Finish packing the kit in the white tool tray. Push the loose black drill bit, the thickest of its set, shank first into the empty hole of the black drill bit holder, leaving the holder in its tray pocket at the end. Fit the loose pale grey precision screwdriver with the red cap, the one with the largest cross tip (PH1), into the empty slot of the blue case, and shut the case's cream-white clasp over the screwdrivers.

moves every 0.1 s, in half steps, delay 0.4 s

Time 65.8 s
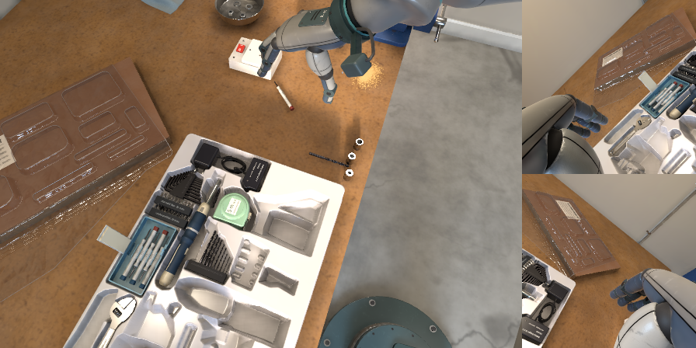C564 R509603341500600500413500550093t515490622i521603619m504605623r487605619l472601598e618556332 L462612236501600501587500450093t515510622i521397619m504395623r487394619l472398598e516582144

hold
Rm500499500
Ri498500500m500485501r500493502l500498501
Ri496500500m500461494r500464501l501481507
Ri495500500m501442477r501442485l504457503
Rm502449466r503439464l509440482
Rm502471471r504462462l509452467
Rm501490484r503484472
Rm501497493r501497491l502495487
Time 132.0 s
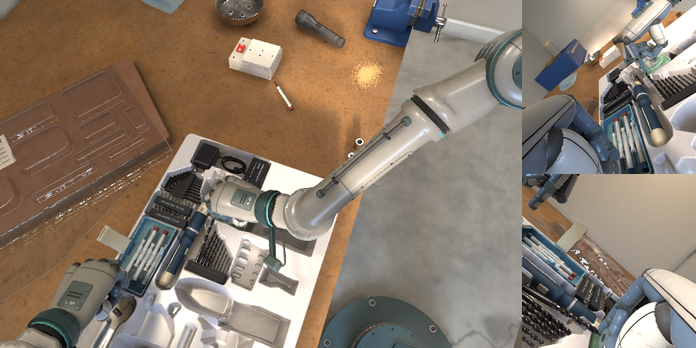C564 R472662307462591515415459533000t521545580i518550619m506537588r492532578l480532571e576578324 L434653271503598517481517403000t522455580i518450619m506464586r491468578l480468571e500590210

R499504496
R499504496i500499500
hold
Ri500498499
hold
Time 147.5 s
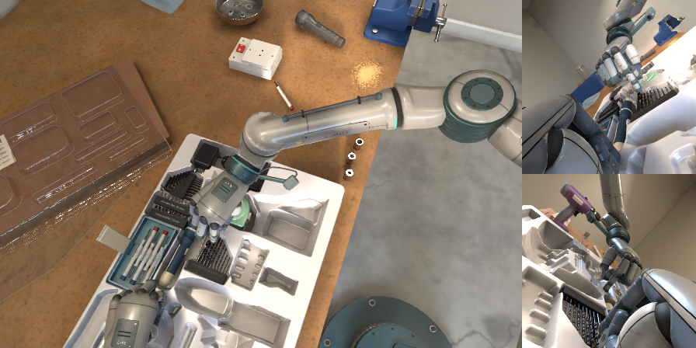C564 R472662295473590466445456429000t521545580i518550619m506537588r492532578l480532571e577608331 L448664268505589545490546412000t522455580i518454618m506464586r491468578l480468571e499583192

hold
R495508503 Li502509496
R497510504
R497514504
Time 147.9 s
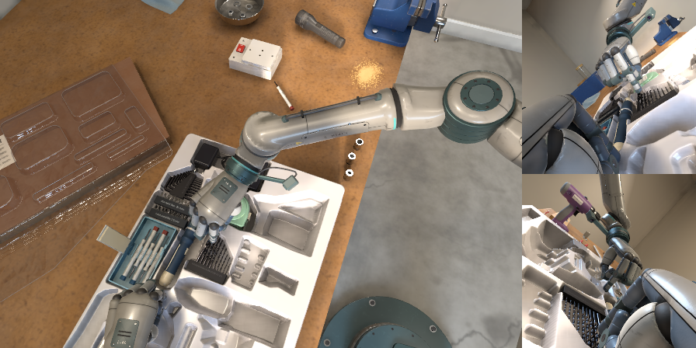C564 R471662295473590466445456429000t521545580i518550619m506537588r492532578l480532571e577608331 L448664268505589545490546412000t522455580i518453618m506464586r491468578l480468571e499583192

R496514501 Li502510495
R492510501
R488506502
R487504504
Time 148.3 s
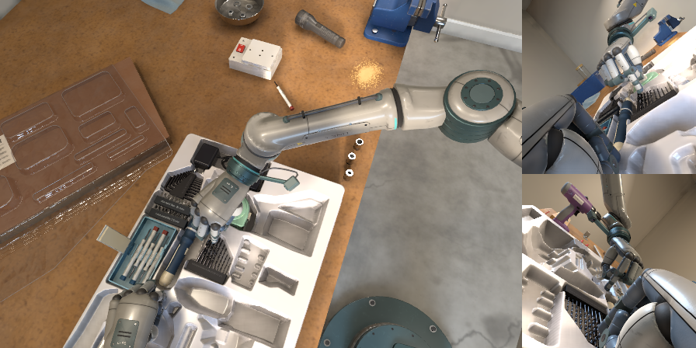C564 R472663295473590466444456429000t521545580i518550619m506537588r492532578l480532571e577608331 L448664268505589545490546412000t522455580i518454618m506464586r491468578l480468571e499583192

R487504504
R487506504
hold
hold
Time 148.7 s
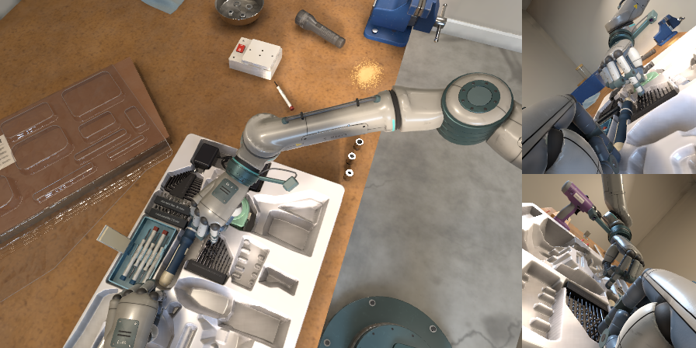C564 R471664295473590466445456429000t521545580i518550619m506537588r492532578l480532571e577609331 L448664268505589545490546412000t522455580i518454618m506464586r491468578l480468571e499583192

hold
R491504503
R489504502
R492502501
R494498501
R489496502
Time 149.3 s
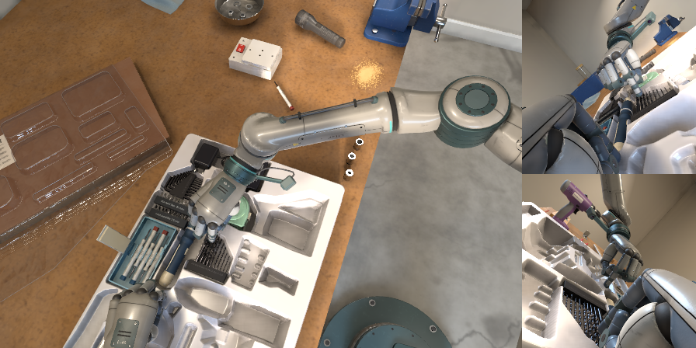C564 R470664296473590466445456429000t521545580i518550619m506537588r492532578l480532571e576609330 L448664268505589545490546412000t522455580i518454618m506464586r491468578l480468571e499583192

R486498502
R486502502
R486506502
R488508500
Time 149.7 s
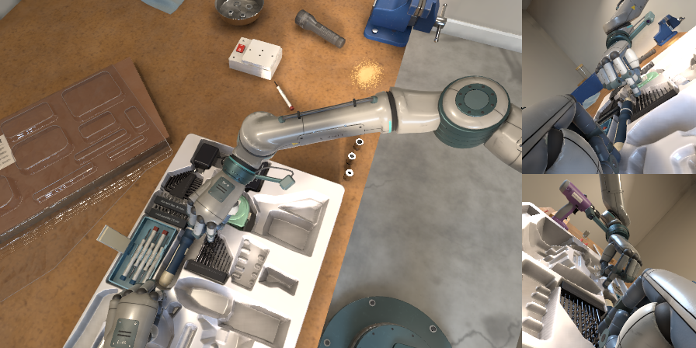C564 R470663296473590466444456429000t521545580i518550619m506537588r492532578l480532571e575609329 L448664268505589545490546412000t522455580i518454618m506464586r491468578l480468571e499583192

R492512501
R494514501
R494514501
hold
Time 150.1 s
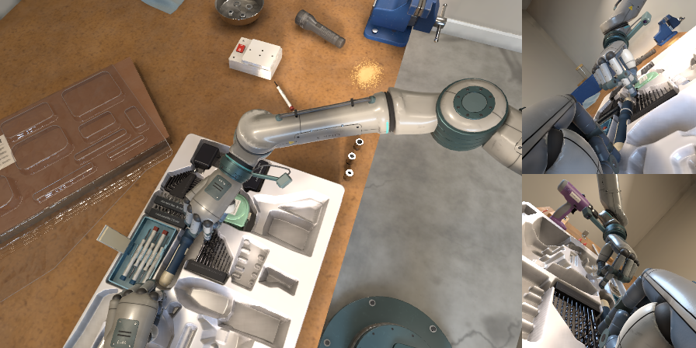C564 R468662296473590466445456429000t521545580i518550619m506537588r492532578l480532571e574609328 L448664268505589545490546412000t522455580i518454618m506464586r491468578l480468571e499583192

hold
R494510501
R492512501
R492516501
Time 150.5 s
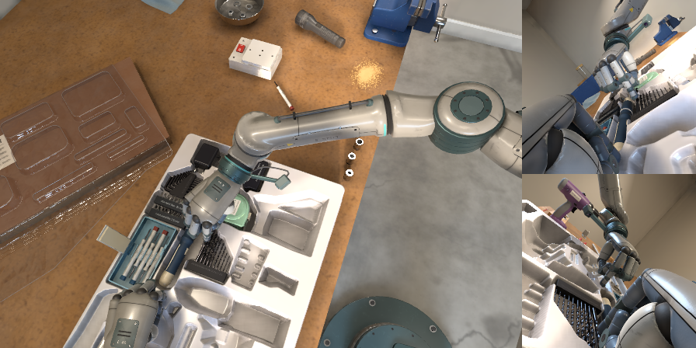C564 R468664296473590466444456429000t521545580i518550619m506537588r492532578l480532571e573610327 L448664268505589545490546412000t522455580i518454618m506464586r491468578l480468571e499583192

R492518501i500499500
R492522499
R492526499
R492526499
hold
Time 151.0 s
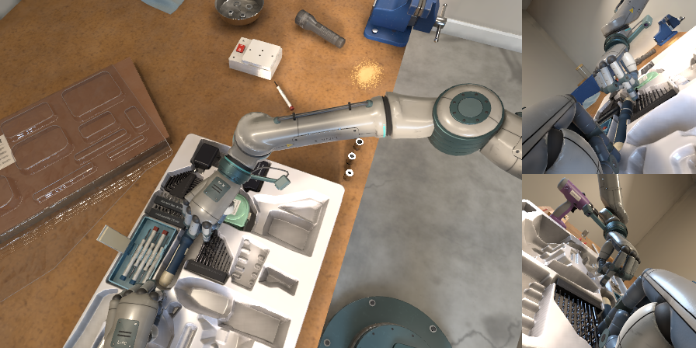C564 R468664296472590465444456430000t521545580i518550619m506537588r492532578l480532571e573610327 L448664268505589545490546412000t522455580i518454618m506464586r491468578l480468571e499583192

hold
hold
R493526495
R491526493
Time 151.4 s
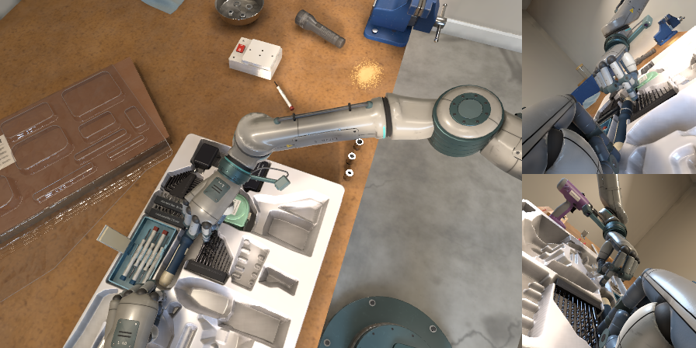C564 R468664296472589465445455430000t521545580i518550619m506537588r492532578l480532571e573611327 L448664268504589545490546412000t522455580i518453618m506464586r491468578l480468571e499584192

R489528490
R490528488
R492528487
R492528487
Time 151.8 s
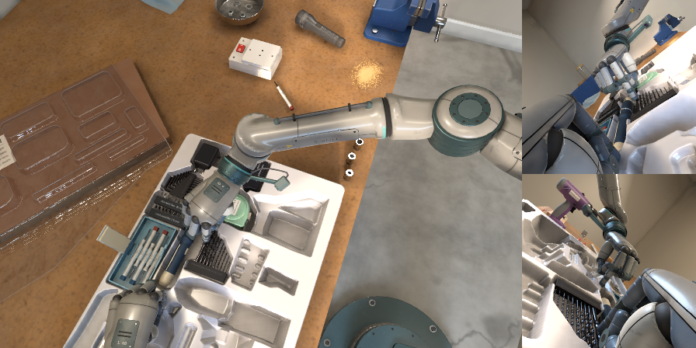C564 R467664295472589465444455430000t521545580i518549619m506537588r492532578l480532571e573611327 L448664268504589545490545412000t522455580i518454618m506464586r491468578l480468571e499584192

R492528489
R491528491
Ri500501500
hold
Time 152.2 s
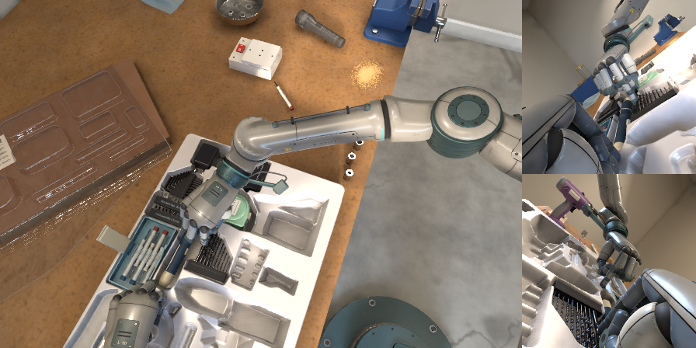C564 R467664294472589465444455430000t521545580i518550619m506537588r492532578l480532571e572611326 L448664268504589545490545412000t522455580i518454618m506464586r491468578l480468571e499584192

hold
R495520495
R494510497500498498500
R492504499493500505500
R492498499486500510500
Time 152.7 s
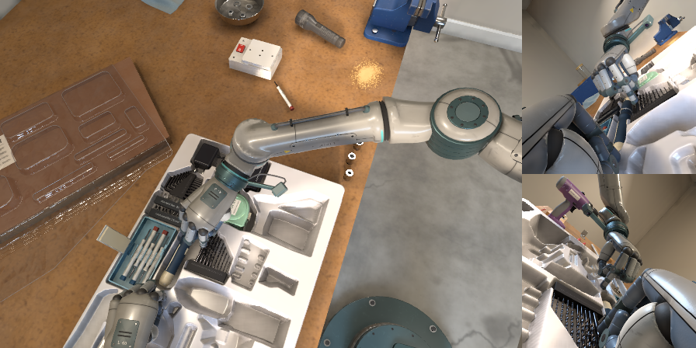C564 R466664293472589465444455430000t521545580i518549619m506537588r492532578l480532571e572611325 L448664268504589545490545412000t522455580i518454618m506464586r491468578l480468571e499584192

R492500497480500513500
R493504495479500515500
R493510495482500513500
R492512497484500512500
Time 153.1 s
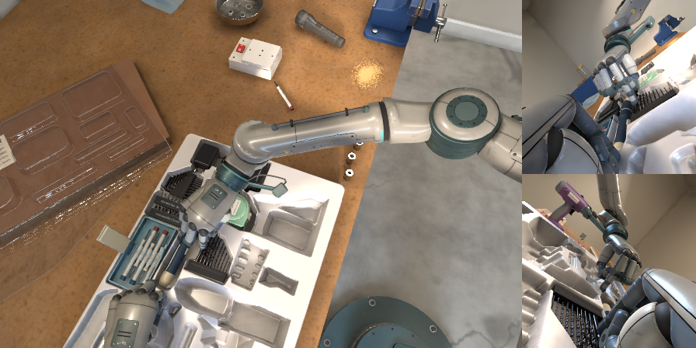C564 R466664292469587462446452431000t521545580i518550619m506537588r492532578l480532571e572611326 L448664268505589545490546412000t522455580i518454618m506464586r491468578l480468571e499583192

R492514497491500507500
R494516499
hold
hold
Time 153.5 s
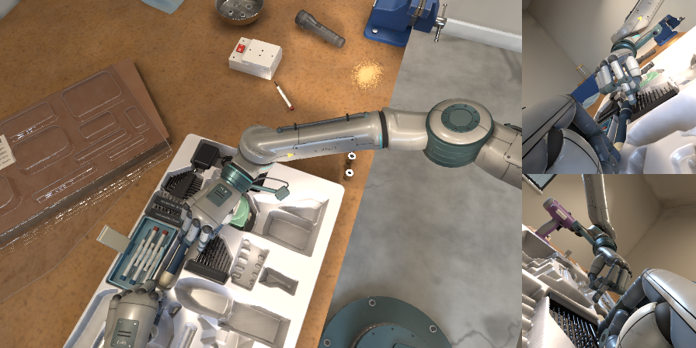C564 R466663291461577450452437439000t521545580i518550619m506537588r492532578l480532571e574618326 L448664268505589545490546412000t522455580i518454618m506464586r491468578l480468571e499583192

Ri500499500
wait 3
R494512501i500498499
R492516501
R492518499
R492522497
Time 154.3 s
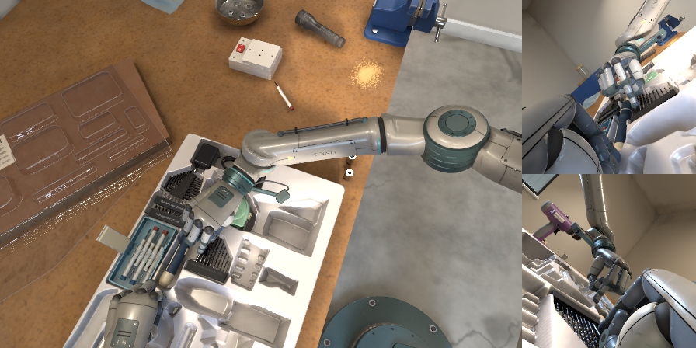C564 R465664290459575449453434441000t521545580i518550619m506537588r492532578l480532571e574621325 L448664268505589545490546412000t522455580i518454618m506464586r491468578l480468571e499583192

R491526494i501496499
R491530491
R490532486i501494498
R488532484i500496498
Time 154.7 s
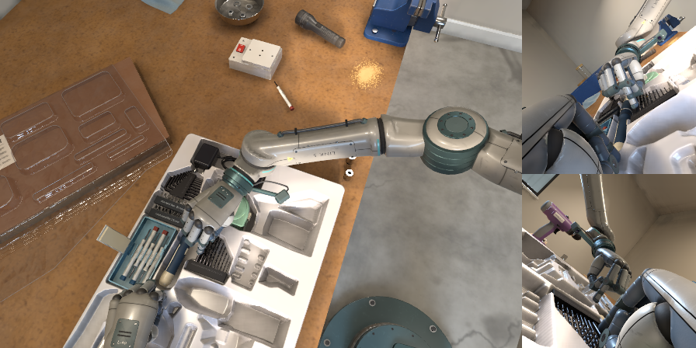C564 R465665290458575448454434441000t521545580i517551620m506537588r492532578l480532571e574622325 L448664268504589545490545412000t522455580i518454618m506464586r491468578l480468571e499583192

R489532482i501495498
R489532482i501495498
R487534480i501492498
R487534482
